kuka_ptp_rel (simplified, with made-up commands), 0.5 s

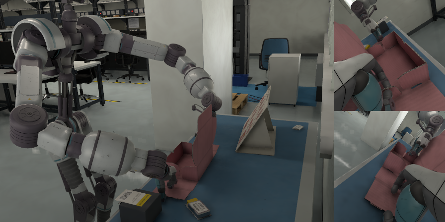R joints 61 46 -76 77 113 -55 -85, 629 -204 3, 0 12 -99, -6 99 12, 30, tips 24 23 134, 25 93 136, 8 55 93. L joints 79 44 -99 83 114 -42 -67, 652 159 42, 0 0 -100, -6 100 0, 0, tips 24 -46 132, 28 -65 134, 9 -56 79. Torso joints 548. Base. Camera 1150 -1190 714, -43 85 -30, 90 44 -6

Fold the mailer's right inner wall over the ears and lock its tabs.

R: PTP_REL {A1 -0.13, A2 -0.30, A3 -0.07, A4 0.02, A5 -0.26, A6 0.19, A7 0.33}
R: GRIP(30.0)
R: SET_thumb({thumb_x 0.3, thumb_y -0.1, thumb_z 0.9})
L: PTP_REL {A1 -0.18, A2 -0.08, A3 0.03, A4 -0.18, A5 0.12, A6 -0.04, A7 -0.15}
